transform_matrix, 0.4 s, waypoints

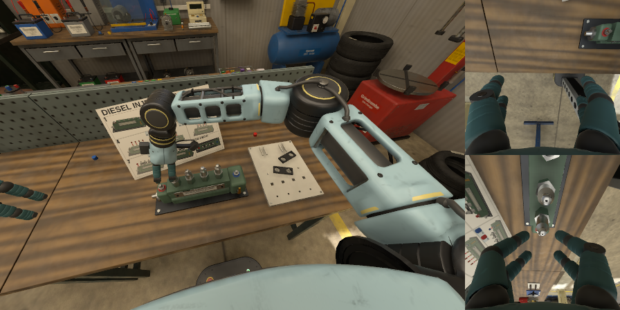R 423 135 185, -3 29 -96, -100 -10 1, 37, tips 18 -27 131, 19 27 131, -19 27 131, -19 -26 131. L 315 398 305, 0 0 -100, 0 -100 0, 112, tips 19 66 131, 19 -66 131, -19 -66 131, -19 66 131. Base. Head -13 52. Camera 127 -14 595, 60 -14 -78, -22 -98 0
right matrix: 0.090 -0.995 -0.033 0.423 -0.952 -0.096 0.292 0.135 -0.294 0.006 -0.956 0.185; gripper: 0.037; thumb: 0.018 -0.027 0.131; index: 0.019 0.027 0.131; middle: -0.019 0.027 0.131; ring: -0.019 -0.026 0.131
left matrix: 1.000 0.000 -0.002 0.315 0.000 -1.000 0.000 0.398 -0.002 0.000 -1.000 0.305; gripper: 0.112; thumb: 0.019 0.066 0.131; index: 0.019 -0.066 0.131; middle: -0.019 -0.066 0.131; ring: -0.019 0.066 0.131
base: 0.000 0.000 0.000
head: -0.221 0.900

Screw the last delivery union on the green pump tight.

right matrix: 0.226 -0.971 -0.075 0.421 -0.929 -0.238 0.284 0.134 -0.294 0.005 -0.956 0.149; gripper: 0.038; index: 0.019 0.026 0.131; middle: -0.019 0.026 0.131; ring: -0.019 -0.025 0.131
left matrix: 1.000 0.000 -0.003 0.316 0.000 -1.000 0.000 0.398 -0.003 0.000 -1.000 0.306
